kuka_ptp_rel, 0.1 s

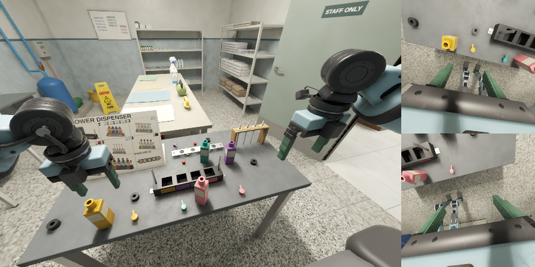R joints 122 74 -72 120 106 -110 50, 382 -363 1093, 0 0 -100, 0 -100 0, 110. L joints 122 44 -87 111 -82 95 -112, 460 188 1023, 0 -1 -100, 1 -100 1, 71. Torso joints 428. Base. Head -15 36. Camera 188 -22 1353, 78 -21 -59, -26 -97 0

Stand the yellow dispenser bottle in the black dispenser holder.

R: PTP_REL {A1 -0.07, A2 0.01, A3 -0.05, A4 -0.02, A5 -0.06, A6 0.06, A7 -0.06}
L: PTP_REL {A1 -1.16, A2 2.02, A3 -1.06, A4 -1.16, A5 -1.47, A6 -1.28, A7 -3.32}
L: GRIP(68.8)
